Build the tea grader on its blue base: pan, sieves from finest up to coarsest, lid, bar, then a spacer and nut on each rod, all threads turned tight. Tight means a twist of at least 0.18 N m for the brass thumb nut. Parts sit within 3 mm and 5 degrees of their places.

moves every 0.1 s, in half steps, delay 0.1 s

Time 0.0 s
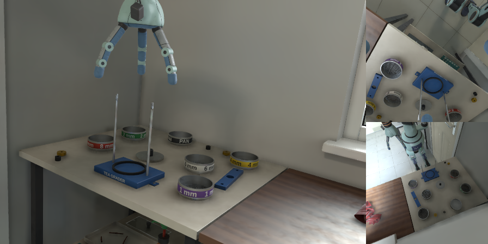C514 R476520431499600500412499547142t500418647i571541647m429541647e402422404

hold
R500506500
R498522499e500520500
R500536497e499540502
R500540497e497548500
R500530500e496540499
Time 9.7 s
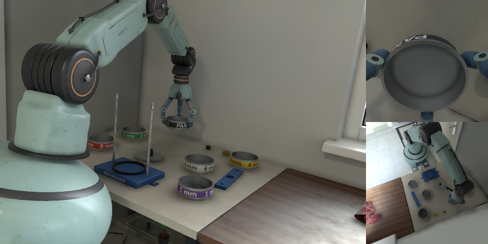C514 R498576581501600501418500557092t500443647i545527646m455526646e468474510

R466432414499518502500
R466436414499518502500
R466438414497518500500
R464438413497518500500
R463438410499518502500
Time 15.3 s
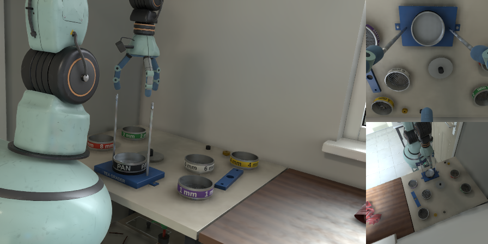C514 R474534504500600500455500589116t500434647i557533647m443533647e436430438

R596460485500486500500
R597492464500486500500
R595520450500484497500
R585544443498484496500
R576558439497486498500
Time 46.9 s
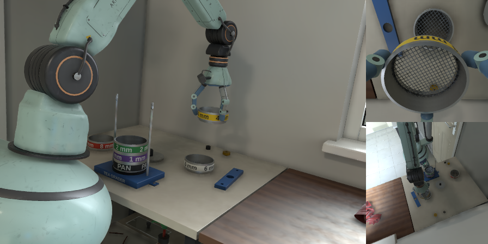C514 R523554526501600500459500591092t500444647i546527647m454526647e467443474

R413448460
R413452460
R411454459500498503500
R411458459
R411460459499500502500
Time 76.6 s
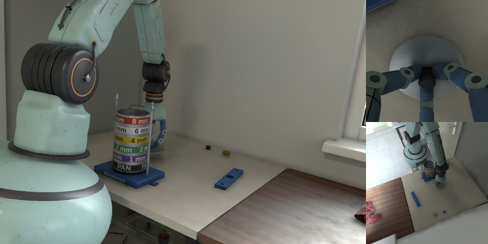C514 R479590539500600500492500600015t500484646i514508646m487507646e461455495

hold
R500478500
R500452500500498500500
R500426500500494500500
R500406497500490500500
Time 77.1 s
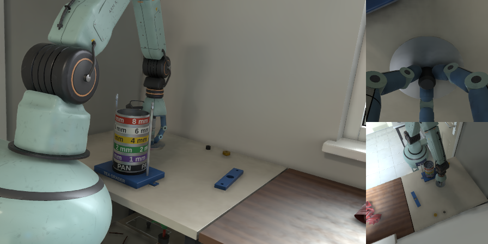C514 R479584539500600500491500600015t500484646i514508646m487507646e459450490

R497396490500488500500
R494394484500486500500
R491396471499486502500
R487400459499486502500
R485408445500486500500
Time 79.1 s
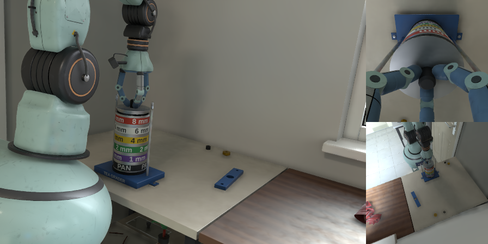C514 R467549499500600500458500591015t500484646i514508646m487507646e438430440

R500514500
R498514499
hold
R500502500
hold
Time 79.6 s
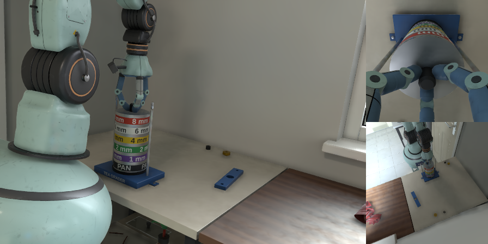C514 R467552500500600500458500591015t500484646i514508646m488507646e439430442

hold
Rt500508496i488493494m512495494
R500500500t500503499i496497498m504498498
Rt500499500i501500500m499500500
Rt500497500i503502500m497502500
R500500500t500495500i504502500m496502500
R500494500t500482500i515509500m484510500
R498476499501504498500t500478500i520512500m479512500
R503456500501508498500i516510500m483510500
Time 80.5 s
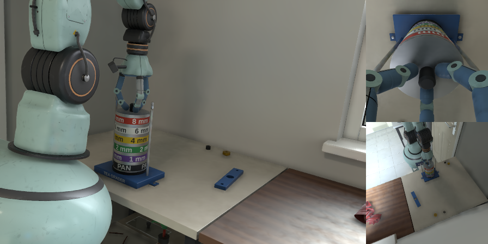C514 R467551500500600500458500591038t500471646i523513646m478513646e438430440

R517434500500526500500t500492500i509505500
R538424502499546502500
R569446507499562502500
R596478510500572500500
R606508509500574500500
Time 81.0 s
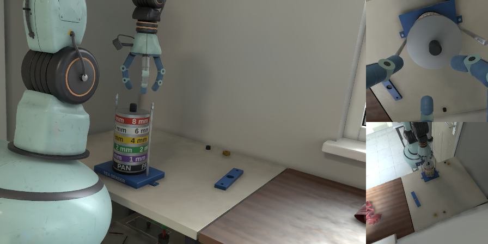C514 R477536500499600500496500600066t500459646i536520646m464520646e435430440

R606526509498574499500
R605542508498576499500
R602550509501576498500
R597556508501576498500
R595560509500574497500
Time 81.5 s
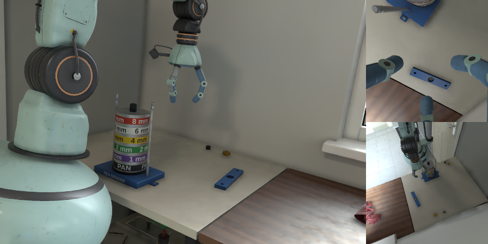C514 R508546503499600500567501574066t500459646i536520646m464520646e452434459

R593566507500576497500
R590570508501578498500
R587574508501576498500
R583578508501574498500
R576584507501576498500
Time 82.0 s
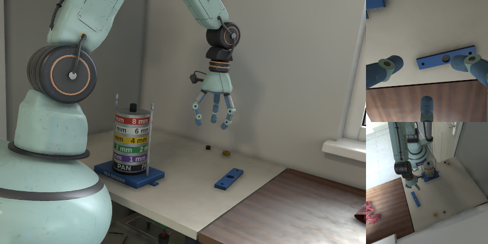C514 R530563505499600500598501518066t500459646i536520646m464520646e475446472

R569586507501574498500
R560592506500568497500
R548596505500560497500
R527580504501538498500
R509558501501516498500
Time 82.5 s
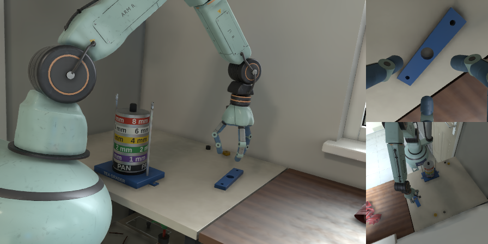C514 R546586506499600499591500458066t500459646i536520646m464520646e493462479

R500532500501504498500
hold
hold
hold
R500512497
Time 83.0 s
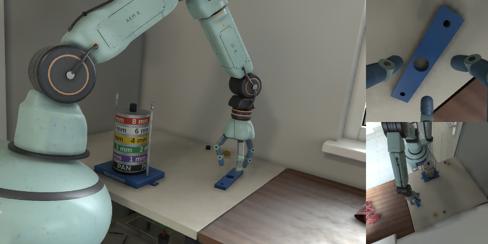C514 R546592507500600500589500455066t500459646i536520646m464520646e494464480

R499526494
R499536494
R499542494
R500534497
R500524500
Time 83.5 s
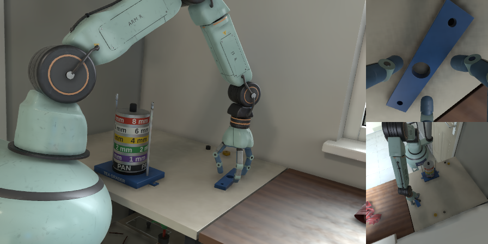C514 R546600505500600500589500455066t500459646i536520646m464520646e498469482

hold
hold
R500506500t500505500i495498500m505498501
R500502500t500511500i490494500m510495501
Rt500512500
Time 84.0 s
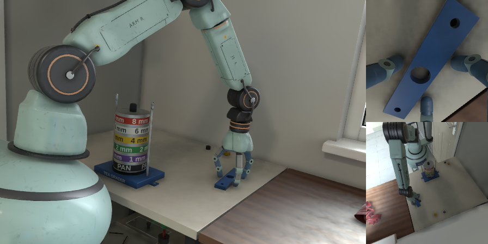C514 R546601505500600500589500455063t500461646i534519646m464520646e498470482

R499502502t500510500i491495500m511494500
Rt500498500i496498500m505497500
Rt500502500i499499500m501499500
Rt500506498i495496498m505497498
Rt500511497i491493496m510494496
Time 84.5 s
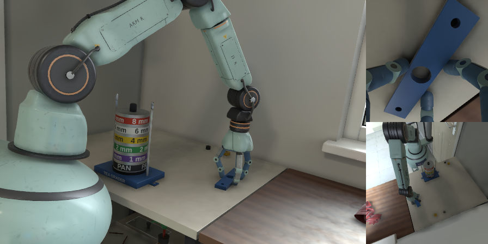C514 R546601505500600500589500455047t500468647i526516647m472516647e498470482

Rt500512496i488492495m513492495
Rm510493496
Ri491492496m507493497
Rt500512497i494492497m505493498
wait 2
R500496500i495491497m504492498
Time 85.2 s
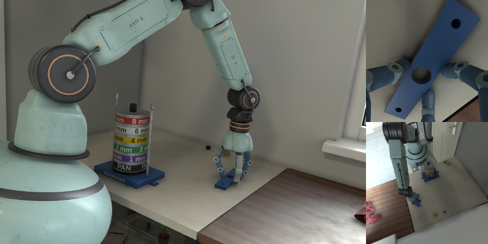C514 R546601505500600500589501455040t500469647i521515645m478515645e498470482

R500486500
R500468500
R500456500
R500466500
Rt500512496i496490498m504492498
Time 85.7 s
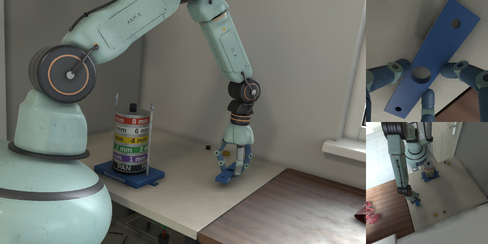C514 R546594505500600500589500455040t500468647i521515645m477515645e495465480

hold
hold
R498478499i492494496m508494497
R493456500500496500500
R480438498500486500500
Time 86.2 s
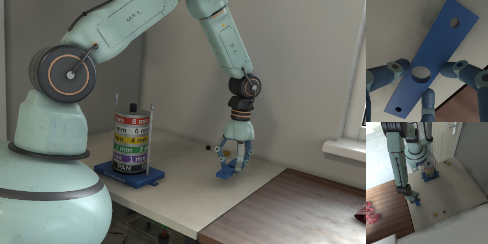C514 R545589505500600500590500456039t500468647i521515645m479515645e493462479

R465428497500476500500
R457424499500468500500
R450430498499464502500
R445436498499464502500
R444440497499466502500i495492497m505493497
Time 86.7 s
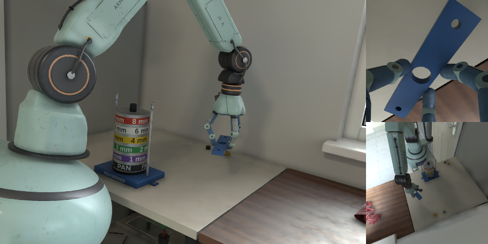C514 R533571505500600500599500484039t500468647i520515645m480515645e478448473

R441442497500466500500
R438444498500466500500
R438446498499466502500
R436448496499464502500
R435450495499464502500
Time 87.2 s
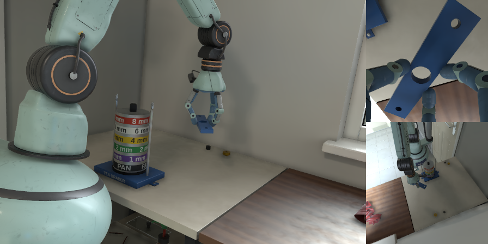C514 R516556504500600500599499517039t500468647i520515645m480515645e461438465

R434450497499466502500
R431450497499466502500
R431454497500466500500
R429456496500464500500
R427458495499464502500
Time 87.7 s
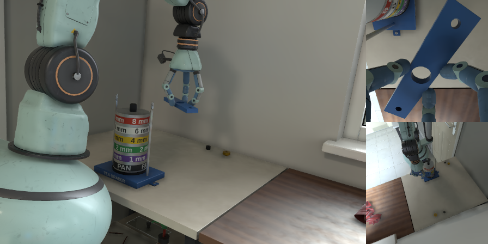C514 R498543503501600500588499548038t500468647i520515645m480515645e445432453

R426460497499464502500
R425462498499466502500
R424468497500466503500i495491497m504492497
R422474496500466503500
R426488497499470502500
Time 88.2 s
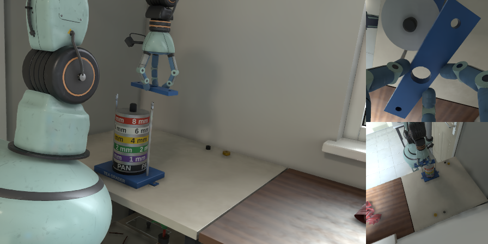C514 R477534502501600500567499574038t500468647i520515645m480515645e434430438

R435506498499476502500
R458526500500486503500
R484536501500494503500
R497524500
R500508500500500500500
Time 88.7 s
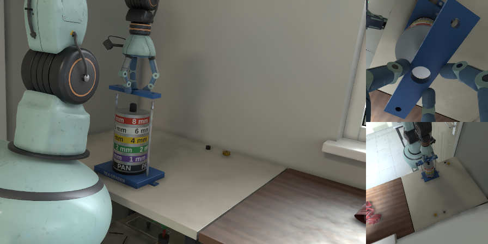C514 R468540501500600500558500582038t500468647i520514645m480514645e435430435

hold
R500498500
hold
hold
R500506500
